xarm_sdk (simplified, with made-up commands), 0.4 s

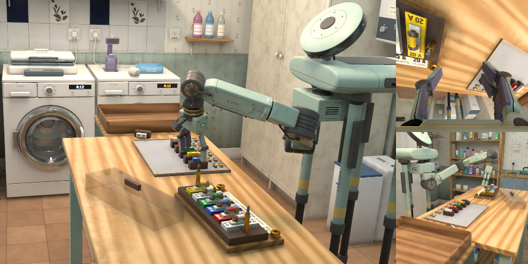R 688 139 142, -15 -25 -96, 43 -89 17, 79. Base. Camera 1213 1740 708, -30 -91 -28, -95 30 6
arm.set_servo_cartesian([687.9, 139.4, 142.0, 170.1, 13.8, 23.2])
arm.set_gripper_position(561)
base.move(0.0, 0.0, 0.0)

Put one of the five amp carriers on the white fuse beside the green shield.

arm.set_servo_cartesian([696.8, 29.3, 136.6, 168.2, 19.9, 29.0])
